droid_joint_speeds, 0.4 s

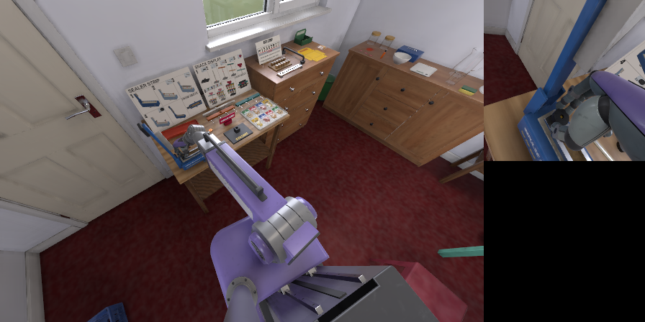R joints -12 82 59 31 -53 -43, 634 217 92, -4 10 -99, 72 69 4, 20, tips 15 29 122, 24 64 123, 6 64 123, -8 29 68, -16 30 59. Torso joints 664. Base. Camera 19 141 831, 49 -23 -84, -43 -90 0

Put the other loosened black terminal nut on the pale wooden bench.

[0.04, 0.01, 0.027, 0.14, -0.18, -0.33, 0.93, -0.001, -0.018, 0.006, 0.000, 0.008, 0.001, 0.000, 0.010, 0.003, 0.000, 0.001, -0.006, -0.002, 0.002, -0.003, 0.000, 0.000, 0.000, 0.000]
